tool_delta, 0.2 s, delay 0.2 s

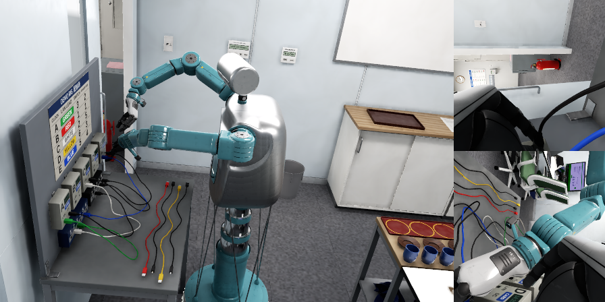R -405 824 1708, -59 73 -35, 51 0 -86, 14, tips 15 27 124, 15 67 125, 6 44 74. L -453 957 1705, -72 70 6, -2 6 -100, 0, tips 13 -36 124, 18 -56 126, 7 -45 62. Base. Camera 1138, 5 46 88, 99 -10 0

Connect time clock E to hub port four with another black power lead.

R500499500t500500500i500500500m500500500 L497500505501500510501t505466484i505533482m500500501 B500500500
